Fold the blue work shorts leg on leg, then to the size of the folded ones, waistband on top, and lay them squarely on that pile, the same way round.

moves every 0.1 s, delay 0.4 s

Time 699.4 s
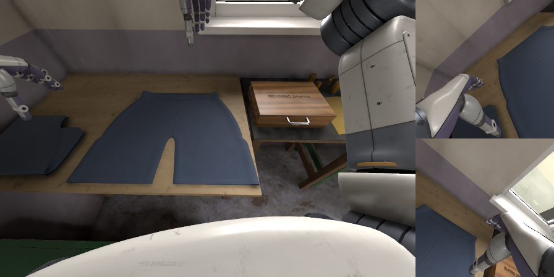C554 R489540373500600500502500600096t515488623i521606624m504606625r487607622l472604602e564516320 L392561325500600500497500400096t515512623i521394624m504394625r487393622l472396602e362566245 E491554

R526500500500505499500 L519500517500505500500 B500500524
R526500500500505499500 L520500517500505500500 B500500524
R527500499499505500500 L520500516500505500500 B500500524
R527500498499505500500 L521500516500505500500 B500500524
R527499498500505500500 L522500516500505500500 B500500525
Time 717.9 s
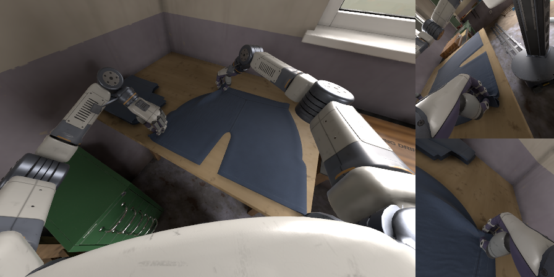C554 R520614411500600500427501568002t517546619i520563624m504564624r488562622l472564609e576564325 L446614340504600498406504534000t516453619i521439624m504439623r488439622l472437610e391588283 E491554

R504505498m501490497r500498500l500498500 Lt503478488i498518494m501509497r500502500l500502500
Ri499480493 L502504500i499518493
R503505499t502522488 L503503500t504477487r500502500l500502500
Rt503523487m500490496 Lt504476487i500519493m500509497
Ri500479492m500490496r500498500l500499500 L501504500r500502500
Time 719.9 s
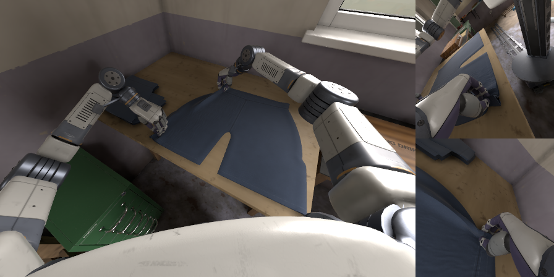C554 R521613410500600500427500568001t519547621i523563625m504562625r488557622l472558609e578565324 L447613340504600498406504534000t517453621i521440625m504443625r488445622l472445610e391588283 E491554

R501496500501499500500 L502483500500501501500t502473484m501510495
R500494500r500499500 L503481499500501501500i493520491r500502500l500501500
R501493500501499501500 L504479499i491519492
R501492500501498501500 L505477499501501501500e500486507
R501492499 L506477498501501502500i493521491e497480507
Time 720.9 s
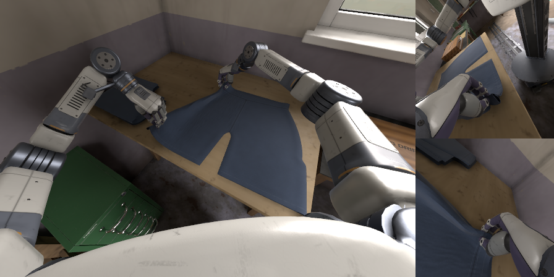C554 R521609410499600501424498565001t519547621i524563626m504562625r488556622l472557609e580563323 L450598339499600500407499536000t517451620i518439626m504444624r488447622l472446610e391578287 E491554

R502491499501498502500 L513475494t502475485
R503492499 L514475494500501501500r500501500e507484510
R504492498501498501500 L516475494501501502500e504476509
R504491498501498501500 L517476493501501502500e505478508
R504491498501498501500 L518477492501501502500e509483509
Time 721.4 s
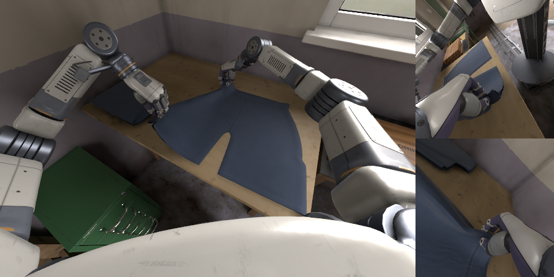C554 R522605409497600503422496562001t519547621i524563626m504562625r488556622l472557609e582562323 L456584337496600501407496538000t518451620i516438626m504446624r488448622l472446610e392569292 E491554

R503491498501498501500 L519479491e510486509
R504492498501498501500 L519481491500502501500
R505492498501498502500 L519481492501502502500
R504492498 L520482491
R504493498500498501500 L519484491501500501500
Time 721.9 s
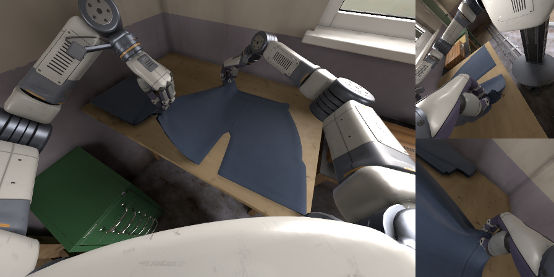C554 R524601409494600504420493560001t519547621i524563626m504562625r488556622l472557609e585562322 L464573333493600503408493539000t518451620i516438626m504446624r488448622l473447610e395561296 E491554

R504493498500498501500 L518486491500501501500
R504494498501499501500 L518488492500501501500
R504495498501499501500 L519489492501501502500
R505495498501499501500 L518490492
R504495498500498501500 L516491492
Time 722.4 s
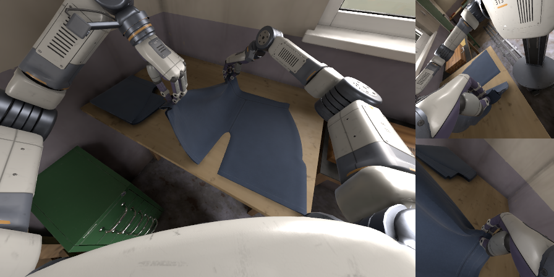C554 R526596408492600505418490556001t519547621i524563626m504562625r488556622l472557609e587560321 L475562328490599504409490541000t518451620i516438626m504446624r488448622l473447610e403553301 E491554

R503495498 L514493493500501501500
R502496499500499501500 L512494494
R503497499 L511495495
R503498499501499500500 L508496496501500500500
R501499499
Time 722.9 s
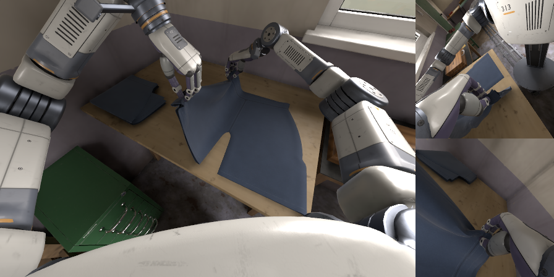C554 R529593406490599506417488554001t519547621i524563626m504562625r488556622l472557609e590560320 L484557324488599505410487542000t518451620i516438626m504446624r488448622l473447610e409548304 E491554

hold
hold
hold
hold
hold
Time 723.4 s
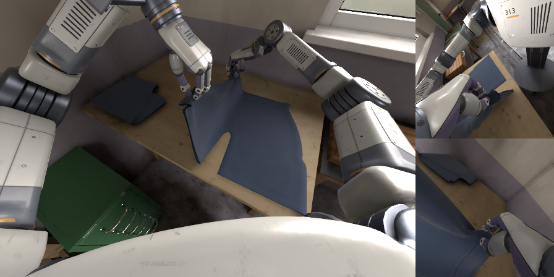C554 R529592406489599507416487553001t519547621i524563626m504562625r488556622l472557609e591560320 L488555322487599506411486543000t518451620i516438626m504446624r488448622l473447610e412547305 E491554

L500500500
B499499500
B495494500
B487484500
B477472500
B469462500
B465455500
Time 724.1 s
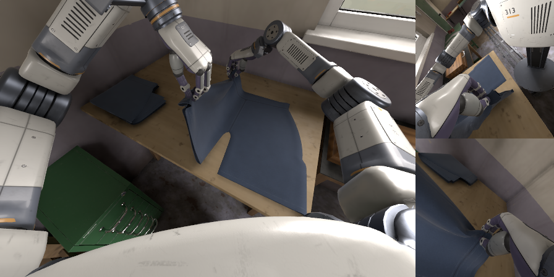C554 R530592406489599507416487553001t519547621i524563626m504562625r488556622l472557609e591560319 L488555323488599506411486543000t518451620i516438626m504446624r488448622l473447610e412547305 E491554

B464454500
B464455500
B467460500
B474468500
B483479500
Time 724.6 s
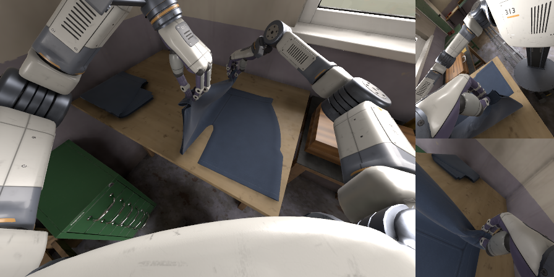C554 R529592406489599507416487553001t519547621i524563626m504562626r488556622l472557609e590560320 L488555323487599506411486543000t518451620i516438626m504446624r488448622l473447610e411547305 E491554

B493491500
hold
hold
hold
hold
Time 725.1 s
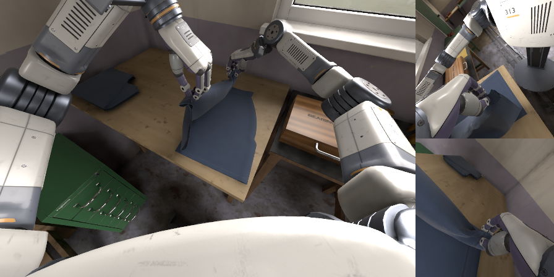C554 R529592406488599507416487553001t519547621i524563626m504562626r488556622l472557609e589560320 L488555323487599506411485543000t518451620i516438626m504446624r488448622l473447610e410547306 E491554

hold
hold
hold
hold
hold
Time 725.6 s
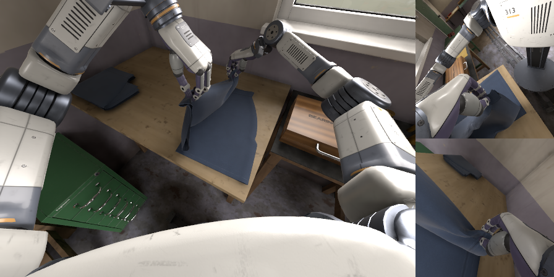C554 R529592406489599507416487553001t519547621i524563626m504562626r488556622l472557609e590560320 L488555323487599506411486543000t518451620i516438626m504446624r488448622l473447610e411547305 E491554

hold
hold
hold
hold
hold
hold
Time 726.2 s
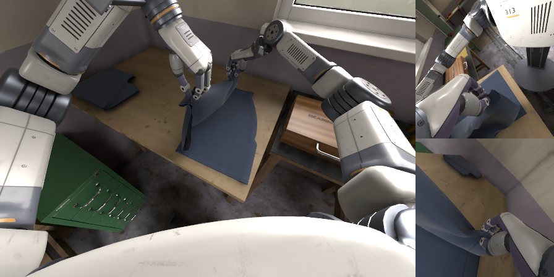C554 R529592406489599507416487553001t519547621i524563626m504562626r488556622l472557609e591560320 L488555323487599506411486543000t518451620i516438626m504446624r488448622l473447610e412547305 E491554

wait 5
R501500500501500501500 L504501498500500501500
R502501499501500502500 L508503496501501502500
R503502499501499502500 L511504494502501503500
R503502499501499502500 L513505493502501503500
R503503499502499502500 L514506493502501503500e507492502
R503503499502498502500m500488495 L515507492502501504500e504483500
R504503499501498502500 L516508491502501504500e506479500
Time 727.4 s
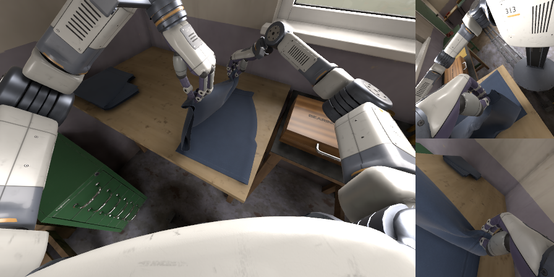C554 R530592406487599508416485552001t519547621i524563626m504562626r488556622l472557609e592561319 L490556321485599508411483543000t518451620i516438626m504446624r488448622l473447610e414546306 E491554

R504503499501498503500 L517509491502501504500e507482500
R504504499502498503500r500499500 L517510491502501505500e512488502
R504504499502497503500 L518512490502501505500e514493503
R504504499502497503500 L518513490503501505500e517497504
R505504499501498503500 L518514490503501505500e518498504
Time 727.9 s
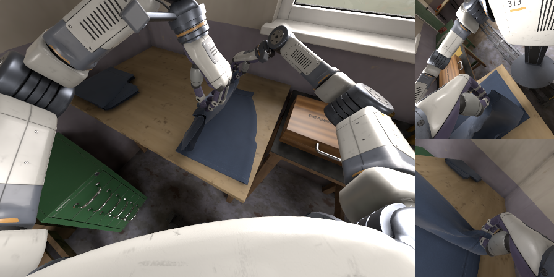C554 R532594405483598510415480550000t519547620i524563626m504561626r488556622l472557609e594564317 L498560317478597511414475544000t518451620i516438626m504446624r488448622l473447610e418539307 E491554

R505504499502498503500 L518515490503501505500
R505504499502497503500 L519516490503501505500
R504505499502497503500 L518518490503502505500
R504505500502498504500 L517519491503502506500
R504506500501498504500i496476491 L516519491503501506500
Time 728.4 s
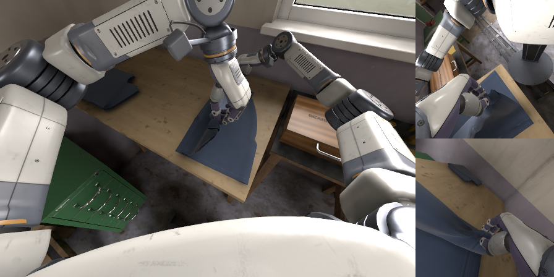C554 R534596405477596512415474545000t519547620i524563626m504561626r488555622l472557609e596567316 L508567312469594516417465544000t518451620i516438626m504446624r488448622l473447610e427536308 E491554

R504505499501497504500 L516520491504501505500e519492500
R504505499502497503500m501488495l500499500 L515521492504502505500e518485498
R504505499502498503500i500475490 L513521492503502505500e519483497
R504505500501498503500 L512521493503501505500t502475485e519490498
R504506500501497503500t501526485 L511521494503501505500
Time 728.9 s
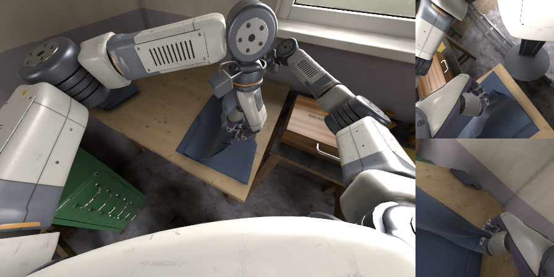C554 R536598405470594514414467540000t518547620i520564626m503561626r488555622l472557609e596570314 L516577308460589523423454544000t518451620i516438626m504446624r488448622l473447610e438535310 E491554

R503506499501497503500t500526485r500499500 L510521494503501505500
R503505500501498503500m501489495 L509521494503501505500
R503504500501498503500 L508520495503501504500
R502504500501498503500 L507519496503501504500
R502505500501498503500 L505518497503501504500
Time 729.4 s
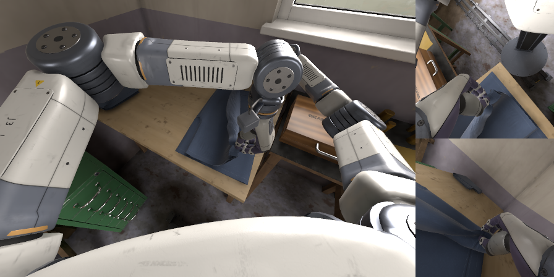C554 R537601404464592515415461535000t521548621i524563626m504560625r488555622l472556609e596573313 L522588304452583528429444543000t518450620i516438626m504446624r488448622l473447610e449532309 E491554

R502504500501498503500 L505517497503501504500e513511500
R502503500501498502500 L504515497502501503500e510515501
R501503500501498502500 L503514497502501503500e508516501
R501503500 L502512498502501502500e508513500
R501503500501499501500l500499500 L502510499501501502500e507512500
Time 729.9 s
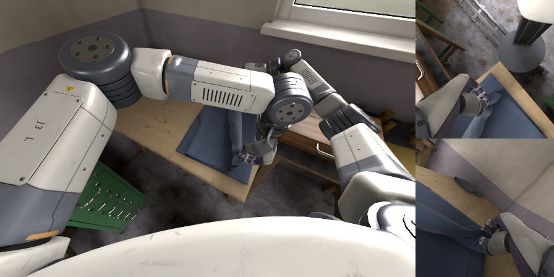C554 R539603404458590515416456531000t521548621i524563626m504559625r488554622l472556609e595576313 L525598303446577534434437541000t518450620i516438626m504446624r488448622l473447610e457535309 E491554

L501506499e505507500
Le502502500
hold
L500500500
hold
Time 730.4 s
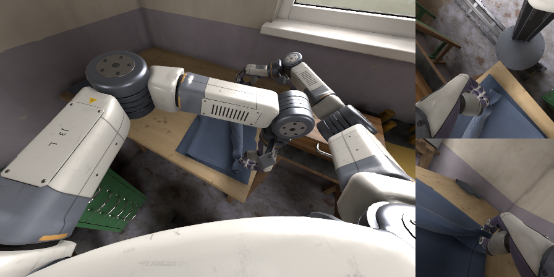C554 R539605404456588515416453528000t521548620i524563626m504559625r488554622l472556609e594577313 L526604302444574536438433541000t518450620i516438626m504446624r488448622l473447610e460542309 E491554

L500499500
R500497501499501500500 L499493500
R498494501499502500500 L498487501500500499500
R497492502 L496482502500499498500
R497492502500501499500 L494479503499499498500
R496491502500501499500 L493477504498499498500
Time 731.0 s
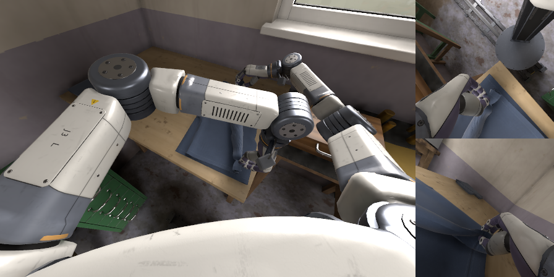C554 R539604404456588515416453529000t521548620i524563626m504559625r488554622l472555609e594577314 L526603302444575536437433541000t518450620i516438626m504446624r488448622l473447610e460542309 E491554

R495489503500502499500 L492475505498499497500
R494488503499502499500 L490473506498500497500e485477498
R493488503499502499500 L488472506498500497500e483470496
R492488504500502499500 L486471507498499497500e479468494
R491487505500502498500 L484470508498499497500e477474494
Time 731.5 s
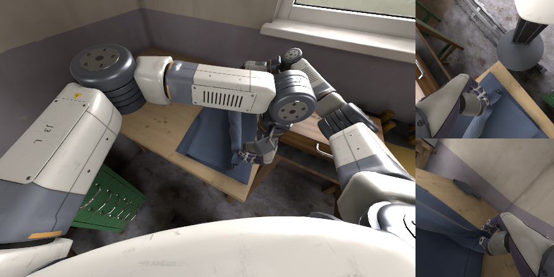C554 R537600405457589516417454531000t521548620i524563626m504559625r488554622l472555609e595575314 L523592304447578534434437541000t518450620i516438626m504446624r488448622l473447610e454538309 E491554

R490488505500502498500 L482470510498499496500e475479494
R490488505499502499500 L480471511497499496500e474479493
R489488506499502499500 L478472512497498496500e472482492
R488489506500502498500 L476473512498498497500
R487490506500502498500 L474474513498499497500
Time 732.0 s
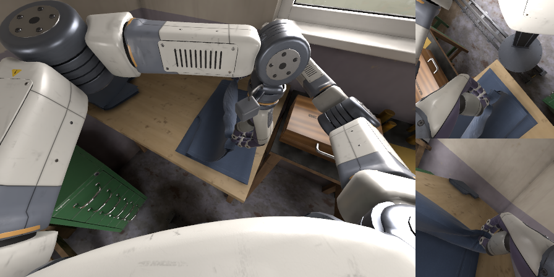C554 R533593407460590516417457535000t521548621i524563626m504559625r488554622l472555609e593571316 L516577308452582530430443543000t518450620i516438626m504446624r488448622l473447610e443523307 E491554

R487490507499503498500 L473475515497499496500
R487491507 L471478515497499496500
R487493507500502499500 L471481515498499496500
R486494507500502499500 L471483515498499496500e473500493
R486495507499503498500 L470485516498499496500e474500492
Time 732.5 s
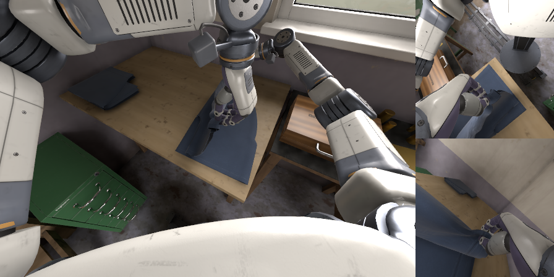C554 R526587411463592516417460539000t521548621i524563626m504559625r488554622l472555609e588567320 L503562314457587525425451544000t518450620i516438626m504446624r488448622l473447610e428518304 E491554

R486495507 L470487515498499497500
R487496506500502499500 L471490515498499497500
R488497506500502499500 L472492515498499497500
R489498506500502498500 L474494514498499497500
R488499506499502499500 L476496512498499497500
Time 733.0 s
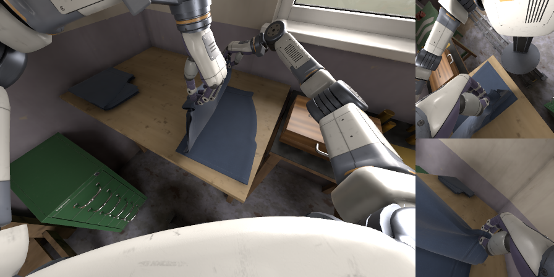C554 R519584414466593517418462542000t521548621i524563626m504559625r488554622l472555609e582563323 L488554322464591521420458544000t518450620i516438626m504446624r488448622l473447610e414520300 E491554

R489499505499502499500 L477497512498500497500
R491499505 L478498511499500497500
R492499504500501499500 L481499510499499498500
R493500503500501499500 L484500508499499498500e491503496
R494501503500501499500 L487500507e493501496
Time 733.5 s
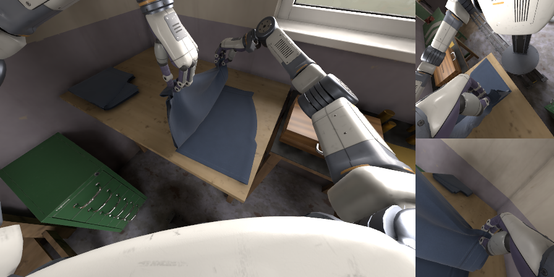C554 R513584417469594517418465546000t521548621i524563626m504559625r488554622l472555609e575561325 L474551329469594517418465544000t518451620i516438626m504446624r488448622l473447610e405524297 E491554

R497501502 L492500504500500499500e495500497
hold
hold
hold
hold
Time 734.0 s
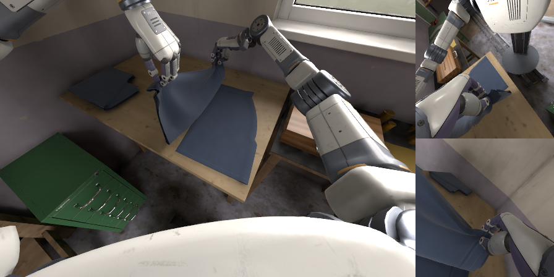C554 R510584419470594517419466547000t521548621i524563626m504559625r488554622l472555609e571559326 L466551333472595515416469544000t518451620i516438626m504446624r488448622l473447610e400526295 E491554

L500500500
hold
hold
hold
hold
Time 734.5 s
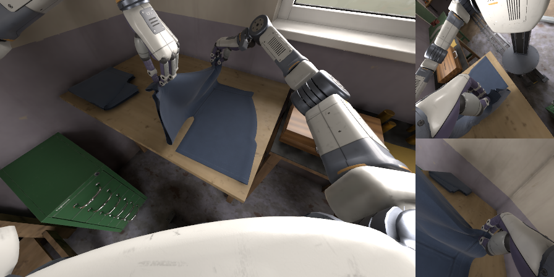C554 R510584419470594517419466547000t521548621i524563626m504559625r488554622l472555609e571559326 L466551333473595515416469544000t518451620i516438626m504446624r488448622l473447610e400526295 E491554

hold
hold
hold
hold
hold
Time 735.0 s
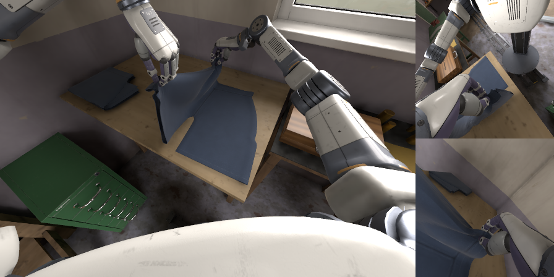C554 R510584419470594517419466547000t521548621i524563626m504559625r488554622l472555609e571559326 L466552333472595515416469544000t518451620i516438626m504446624r488448622l473447610e400526295 E491554

hold
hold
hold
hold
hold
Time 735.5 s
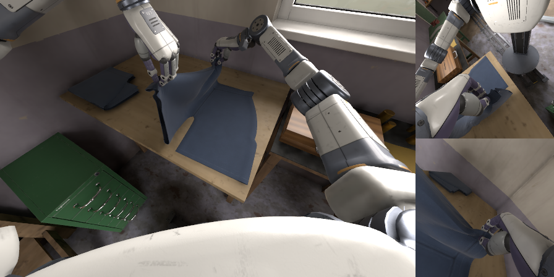C554 R510584419470594517419466547000t521548621i524563626m504559625r488554622l472555609e571559326 L466552333473595515416469544000t518451620i516438626m504446624r488448622l473447610e400526295 E491554

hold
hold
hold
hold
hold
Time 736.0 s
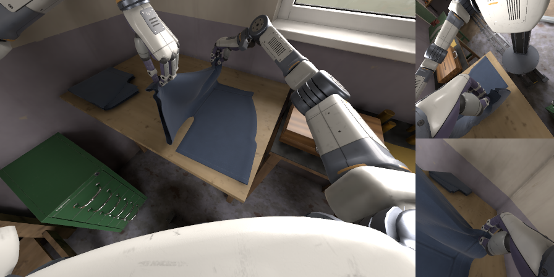C554 R510584419470594517419466547000t521548621i524563626m504559625r488554622l472555609e571559326 L466552333473595515416469544000t518451620i516438626m504446624r488448622l473447610e400526295 E491554

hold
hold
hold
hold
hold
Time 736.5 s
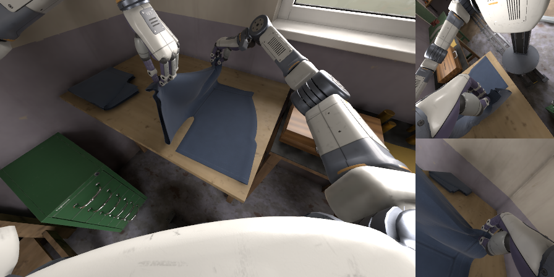C554 R510584419470594517419466547000t521548621i524563626m504559625r488554622l472555609e571559326 L466552333473595515416469544000t518451620i516438626m504446624r488448622l473447610e400526295 E491554

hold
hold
R502500499 L504502498
R503500499500499500500 L508504496500500501500
R505501498 L511505495
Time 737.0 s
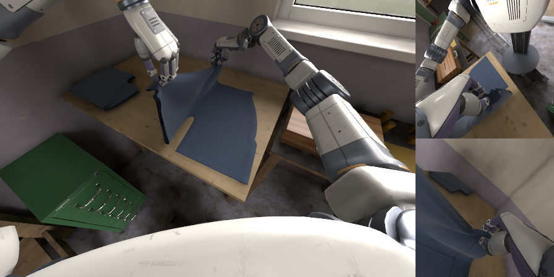C554 R510584419470594517419466547000t521548621i524563626m504559625r488554622l472555609e571559326 L466552333473595515416469544000t518451620i516438626m504446624r488448622l473447610e400526295 E491554

R505501498500499501500 L512506494500501501500
R506502497500499501500 L513506493501501502500
R506502497501498501500 L514506493
R507502497e509500498 L515507492501500502500
R507501496 L516508491
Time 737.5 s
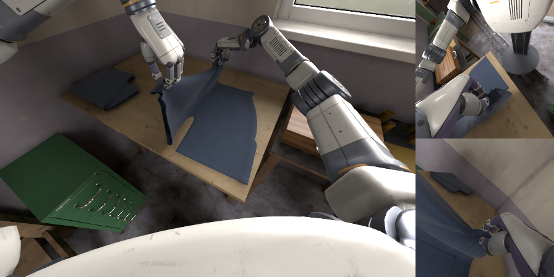C554 R511584418470594517418465546000t521548621i524563626m504559625r488554622l472555609e573560326 L470554331471595515417467545000t518451620i516438626m504446624r488448622l473447610e402526296 E491554

R508501496500498500500 L517508491501501502500
R508503496500498501500 L518507490501501503500
R509504496500498501500 L520507489502501503500e513494504
R510504495501498501500 L521507488502501503500e515493504
R510504494 L522507488502500503500e516494505
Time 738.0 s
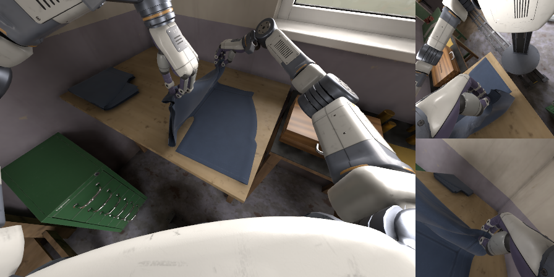C554 R515585416468593517417464543000t521548621i524563626m504559625r488554622l472555609e577561325 L478557327468593517418464545000t518451620i516438626m504446624r488448622l473447610e406526299 E491554

R510505495500499501500 L522508488502500503500e518496506
R510505496500498501500 L522509488502501503500e518496505
R510506495500498501500 L521510488502501503500
R509506495501498502500 L520511488502501503500
R509506496 L520513489502501504500
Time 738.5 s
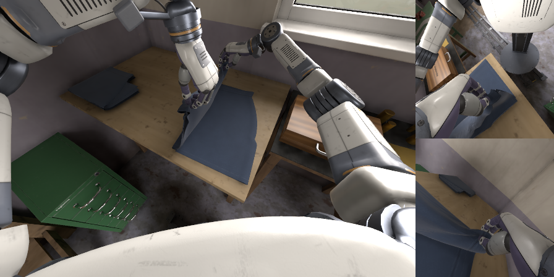C554 R520587414466593517417462541000t521548621i524563626m504559625r488554622l472555609e582564323 L489561321463590521421457544000t518451620i516438626m504446624r488448622l473447610e414523301 E491554

R508508496500498501500 L519516490502501504500
R508508496500498501500 L519519490502501503500
R508509496501499502500 L519521490502501503500
R508509496501499502500t499526485 L518522490502501504500
R507509496501498501500 L517523490502501504500e521502504
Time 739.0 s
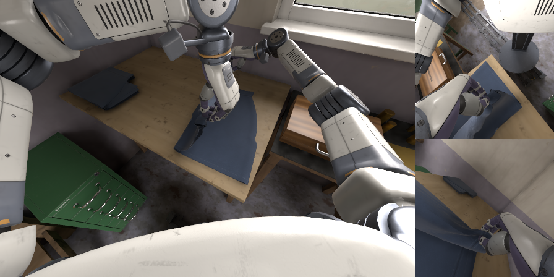C554 R524590412463592516416460537000t521548621i524563626m504559625r488554622l472555609e586567321 L500568316457587525425450544000t518450620i516438626m504446624r488448622l473447610e425522304 E491554

R506508497500498501500 L515523491502501503500e519501503
R505509497500498501500 L513522492503501503500
R505509498501499502500 L512522493502501503500
R505509498501499502500 L511522493502501503500
R505509498500498501500 L510522494502501503500
